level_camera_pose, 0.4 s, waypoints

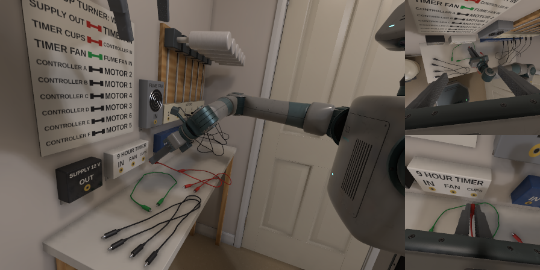R -152 283 649, -66 71 24, 34 0 94, 11. L -123 -111 413, 0 85 52, 29 -50 81, 128. Base. Camera 403, 3 25 97, 99 -10 0
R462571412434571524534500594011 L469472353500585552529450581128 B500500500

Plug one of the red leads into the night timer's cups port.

R459570413434571524533499594000 L469472353501586551530451582128
